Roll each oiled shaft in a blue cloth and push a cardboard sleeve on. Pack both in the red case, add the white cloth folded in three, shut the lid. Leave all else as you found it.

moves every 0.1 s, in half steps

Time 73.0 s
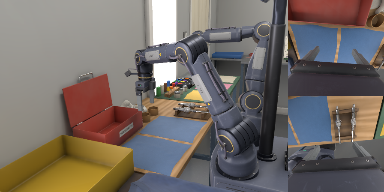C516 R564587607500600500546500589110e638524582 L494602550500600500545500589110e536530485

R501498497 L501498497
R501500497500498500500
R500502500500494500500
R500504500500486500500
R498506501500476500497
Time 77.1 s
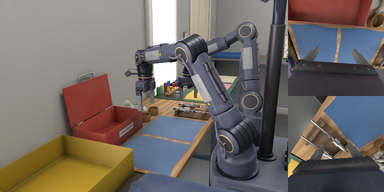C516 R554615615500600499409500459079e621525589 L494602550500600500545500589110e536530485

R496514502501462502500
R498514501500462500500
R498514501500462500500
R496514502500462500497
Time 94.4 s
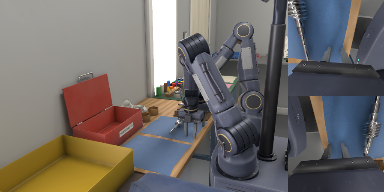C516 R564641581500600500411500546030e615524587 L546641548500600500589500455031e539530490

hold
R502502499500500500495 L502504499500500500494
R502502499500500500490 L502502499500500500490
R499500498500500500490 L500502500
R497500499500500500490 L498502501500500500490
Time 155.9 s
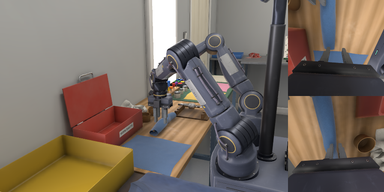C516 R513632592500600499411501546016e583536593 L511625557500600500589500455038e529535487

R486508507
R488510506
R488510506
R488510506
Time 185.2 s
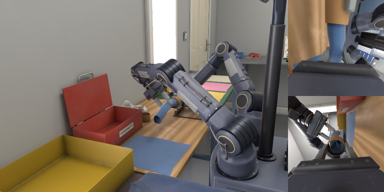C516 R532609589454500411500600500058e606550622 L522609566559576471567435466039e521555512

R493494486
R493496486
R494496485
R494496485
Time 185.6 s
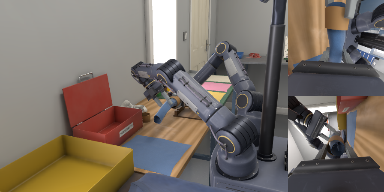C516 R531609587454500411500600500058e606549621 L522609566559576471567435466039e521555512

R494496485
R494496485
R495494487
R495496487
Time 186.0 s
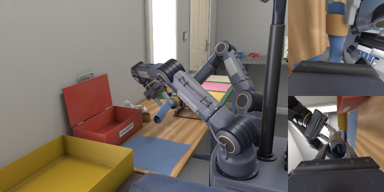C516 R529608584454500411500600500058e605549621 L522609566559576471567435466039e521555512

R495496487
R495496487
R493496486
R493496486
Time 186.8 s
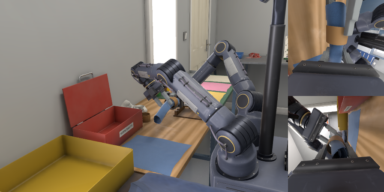C516 R526607579454500411500600500058e604548620 L522609566559576471567435466039e521555512

R495498487
R496498488
R496498488
R496498488
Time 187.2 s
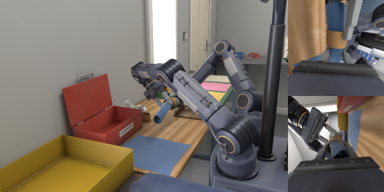C516 R525607577454500411500600500058e603548619 L522609566559576471567435466039e521555512

R496498488
R496498488
hold
R499498494
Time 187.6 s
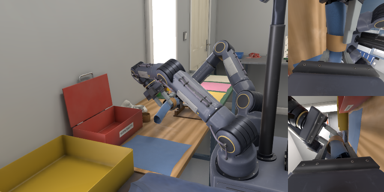C516 R524607575454500411500600500058e602548619 L522609566559576471567435466039e521555512

hold
hold
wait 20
R500500496
R501502493
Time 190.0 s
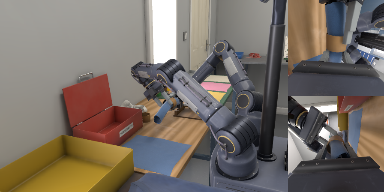C516 R524607575454500411500600500058e602548619 L522609566559576471567435466039e521555512

R500502491
R499502494
R499502494
hold
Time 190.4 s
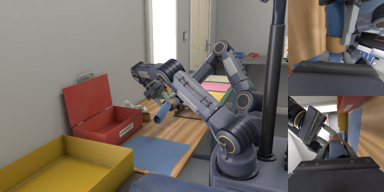C516 R524608574454500411500600500058e602549619 L522609566559576471567435466039e521555512

hold
hold
hold
hold
R501498497
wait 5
R501498497500500500514
hold
hold
hold
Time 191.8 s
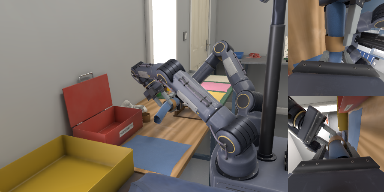C516 R524608574454500411500600500072e602549619 L522609566559576471567435466039e521555512

R501498497500500500514
hold
hold
hold
hold
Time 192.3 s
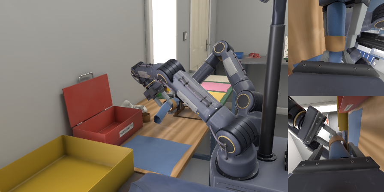C516 R524608574454500411500600499086e602549619 L522609566559576471567435466039e521555512

R504500503
R507500510
R514500522
R518498531
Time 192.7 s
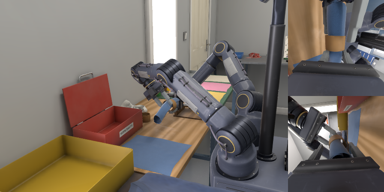C516 R526608578454500411500600499086e603549620 L522609566559576471567435466039e521555512

R522498538
R522500538
R524500537
R525500539
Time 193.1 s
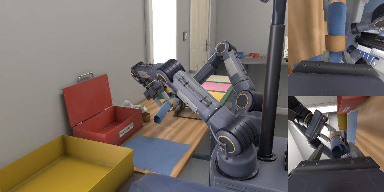C516 R530608586454500411500600500086e606549621 L522609566559576471567435466039e521555512

R523500540
R522500538
R521500536
R521498536
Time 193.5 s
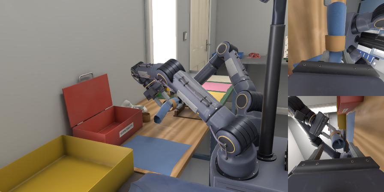C516 R535608595454500411500600499086e608550622 L522609566559576471567435466039e521555512

R517498527
R511498517
R505498506
hold
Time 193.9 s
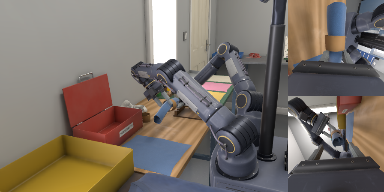C516 R537608599454500411500600499086e609551623 L522609566559576471567435466039e521555512

hold
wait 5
R503500501504500498500 L495494496501500502500
R505500504507500496500 L490494494503500505500
R510500511512500494500 L477490491505500509500
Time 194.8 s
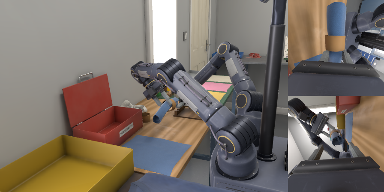C516 R537609599454502411502600502086e609550622 L520608565557577471569436465039e521554512

R515500515518500491497 L468488487506500512500
R516502521524500490500 L460486485508500516500
R517504525527500486500 L458486484509500518500
R518502527528500485500 L456486485509500518500
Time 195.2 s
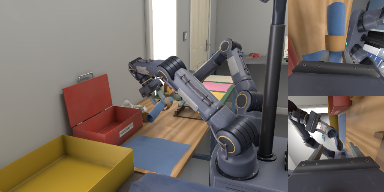C516 R540609604455519413509598517083e612545619 L513607563549584475575446462039e521551508

R521502527528500485497 L453486484510500519500
R521502527528500485500 L452484482510500519500
R519502528527500486497 L453482484510500519500
R519502528527500486500 L453486484510500519500
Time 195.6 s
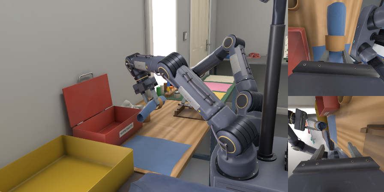C516 R544610610458541419519591536077e614540613 L503604560536591482582460459039e522547503

R519504528528500485497 L452488487509500518500
R520506526528500485500 L447490489509500518500
R519506524527498486500 L441492490510500519500
R518510522527498486500 L439494491510500519500
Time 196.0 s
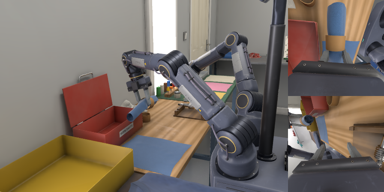C516 R548612617464560429528580553074e615536609 L492603558523597488586474457039e522545499

R519512519529500487497 L435494493512500519500
R519512519529500487500 L434494494513500520500
R519510519528500485500 L435494491511500521500
R516510518527500486500 L435494491510500519500
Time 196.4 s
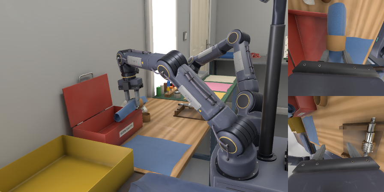C516 R552614621471577443535564568071e617533604 L478603556509599496589490455039e521545497

R518510518527498486497 L436496495510500519500
R519512519527498486500 L442498497509500518500
R521510523528500485497 L447498498508500516500
R520510521528500485500 L450502504507500514500
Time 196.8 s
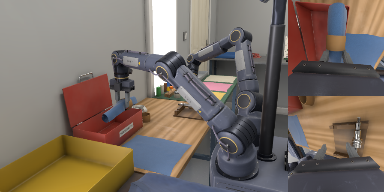C516 R555617626479589459540546579065e618531601 L465603556497600502589504455039e519546496

R519508519527500486500 L452504507506500512500
R520510521527500486500 L453508509506500512500
R521510523529500487497 L456508512506500512500
R520508521529498487500 L461508511506500511500
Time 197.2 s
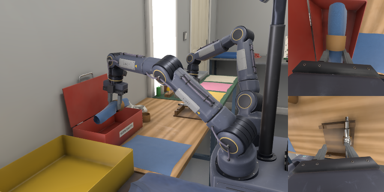C516 R559620631489597478544525586062e619529597 L455605558488599506588514455039e516550498

R517506520527498486500 L463506511505500509500
R516506518525500487500 L463506511506500508500
R516506517521500489500 L467506510506500508500
R513504511514500493500 L478502505504500507500
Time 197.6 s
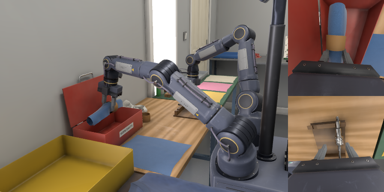C516 R562621635498600495544505590062e620528595 L447608561482598510587520456039e514554500

R508500507509500495497 L486500503503500505500
R505500502505500497497
R502498499502500499497
R501498497500500500497
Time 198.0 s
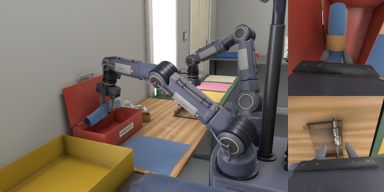C516 R563622636500600500544500590059e620527595 L444608561480597511587523456039e513555501

hold
hold
hold
L501500497
L501504497
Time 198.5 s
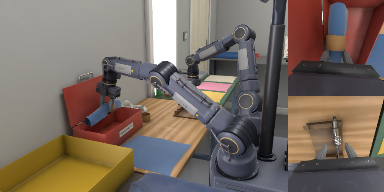C516 R563622636500600499544501590059e620527595 L444609561480597511587523456039e513555501

L501514497
L502520499500500500500
L501528497
L501532497
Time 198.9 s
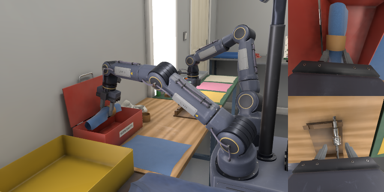C516 R563622636500600499544501590059e620527595 L444614561480597510587522456039e512556500

L501532497500500500500
L502530499
L502532499499500498500
L501532497
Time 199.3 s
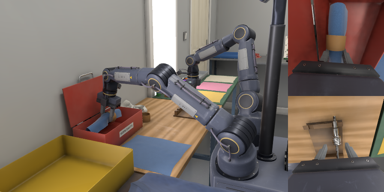C516 R563622636500600499544501590059e620527595 L444622562481598510587521456039e511557500

L501532497
L501530497
L502528499500500500500
L502524499
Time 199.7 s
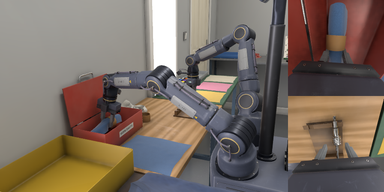C516 R563622636500600499544501590059e620527595 L444629562481598510587521456039e510559501

L502520499
L501514497500500500500
L501510497
L501508497
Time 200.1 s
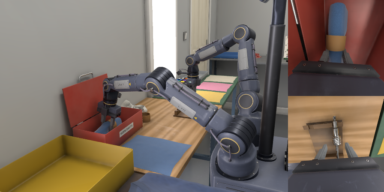C516 R563622636500600499544501590059e620527595 L444633562481598509587521456039e509561501

L501508497
L501508497
L504508498
L504510498
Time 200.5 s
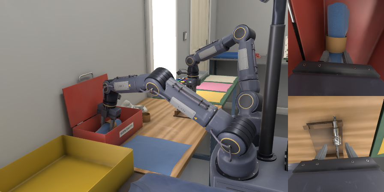C516 R563622636500600499544501590059e620527595 L444635561481598510587522456039e509561501

L504514500
L506516499
L509514500
L509514500
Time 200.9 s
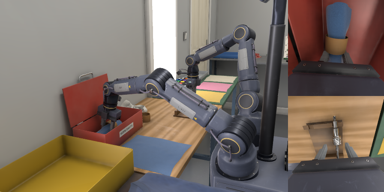C516 R563622636500600499544501590059e620528595 L444637561481598510587521456040e509562501

R502498499
hold
hold
R502502499
R502504499
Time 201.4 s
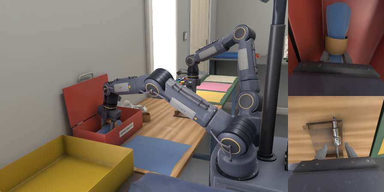C516 R563622637500600499544501590059e619528595 L444637562481598510587521456040e508562501

R502510499 L504502498
R502514499
R504516498 L504500498
R504518498 L504502498499500498510
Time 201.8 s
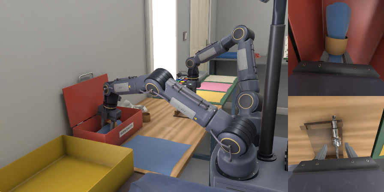C516 R564625637500600499544501590059e619528596 L444637562481598510587521456040e509562501

R502520499
R502520499500500500497 L504500498500500500513
R502520499
R502520499 L501498497498500501512
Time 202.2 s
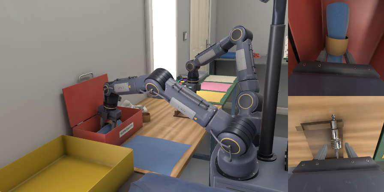C516 R564630637500600499544501590059e617529597 L444638562481598510587521456056e509562501

R502520499 L501492497
R501520497 L503490496500500500500
R501520497 L504484495
R501518497 L503478494
